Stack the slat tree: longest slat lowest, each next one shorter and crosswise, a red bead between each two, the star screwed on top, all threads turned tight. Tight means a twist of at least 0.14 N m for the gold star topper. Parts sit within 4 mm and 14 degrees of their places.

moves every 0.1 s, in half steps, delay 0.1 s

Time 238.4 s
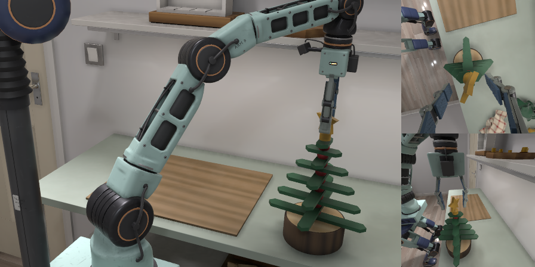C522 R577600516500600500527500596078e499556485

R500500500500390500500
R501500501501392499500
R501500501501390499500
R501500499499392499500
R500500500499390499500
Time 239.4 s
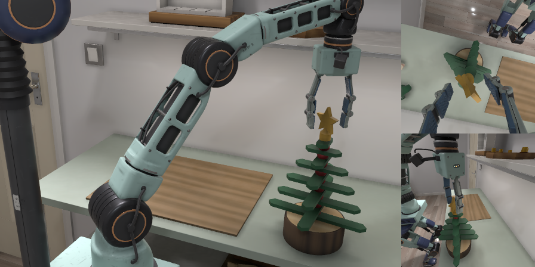C522 R577600516500600500403500476061e502556479

R500498500500492500460
R501500501500542500460
R499500499500584500500
R500500500500602500500
R500500500500604500500
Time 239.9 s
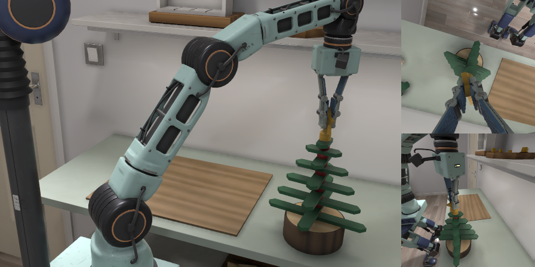C522 R577600516500600500400500495010e502556479

R501500499500604500500
R501500499500604500500
R501500499499602501500
R501500499500604500500
R501500499500604500500
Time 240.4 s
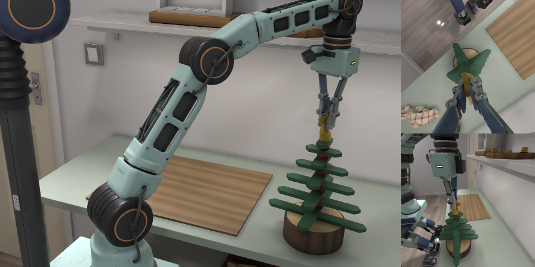C522 R577600516500600500440500580009e500556482

R500500497500604500500
R500500497500604500500e494500517
R500500497500602503500
R501500499499604501500
R500500497499604501500
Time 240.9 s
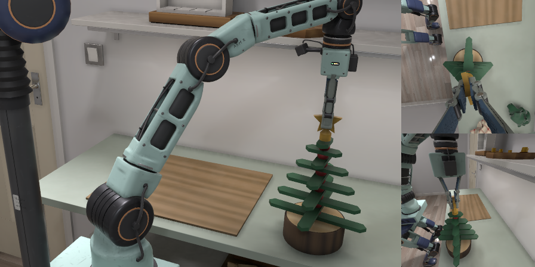C522 R577600517500600500543500590009e499556486

R500500497500604500500
R500500497500596500540
R500500497499548501540
R500500497499494501540
R500502500500456500540
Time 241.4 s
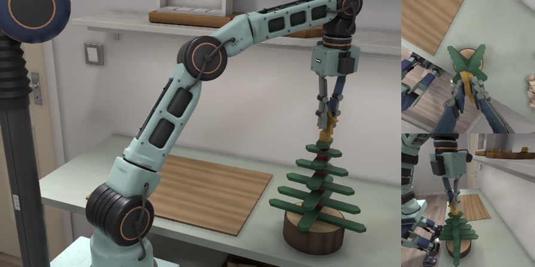C522 R577600516500600500591500542027e498557488

R500500500501432499540
R499500499500412500531
R500500500500398500500
R500500500500392500500
R500500500500392500500
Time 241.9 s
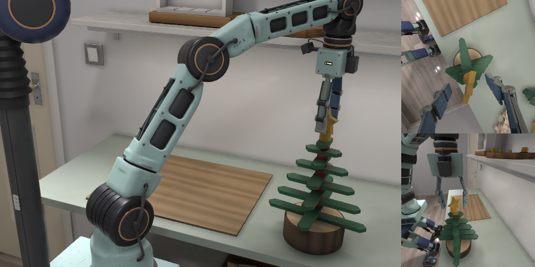C522 R577600516500600500536500593078e499556485

R500500500501390499500
R503500500501390499500
R500498500500390500500
R500500500500392500500
R501502501500390500500
